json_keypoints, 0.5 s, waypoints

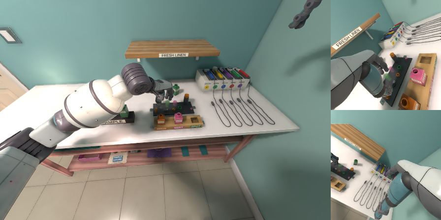R 556 -463 464, 0 0 -100, 100 0 0, 119, tips 21 -14 152, 30 130 154, 6 130 155. L 686 -48 119, 16 -8 -98, -76 63 -17, 51, tips 21 -22 153, 34 -93 154, 9 -94 154. Base. Head -5 45. Camera 229 -8 513, 70 -7 -71, -10 -100 0
{"right": {"points": [556.2, -463.1, 583.7, 486.5, -463.3, 463.7, 625.5, -463.4, 463.6], "thumb": [21.3, -13.6, 151.9], "index": [29.9, 129.6, 153.6], "middle": [5.7, 130.2, 154.5]}, "left": {"points": [667.4, -39.0, 236.8, 659.0, -26.0, 112.6, 713.0, -70.5, 124.6], "thumb": [21.3, -22.2, 152.9], "index": [33.9, -93.2, 154.3], "middle": [9.4, -93.8, 154.2]}, "base": [0.0, 0.0, 0.000], "head": [-0.096, 0.789]}

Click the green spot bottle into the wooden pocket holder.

{"right": {"points": [556.3, -463.5, 583.4, 486.7, -463.6, 463.4, 625.7, -463.6, 463.3]}, "left": {"points": [779.8, -81.9, 233.5, 762.7, -96.3, 110.4, 832.7, -100.5, 121.6], "thumb": [20.7, -22.3, 152.9], "index": [33.9, -93.1, 154.3], "middle": [9.4, -93.7, 154.2]}, "base": [-0.1, 0.1, 0.000]}
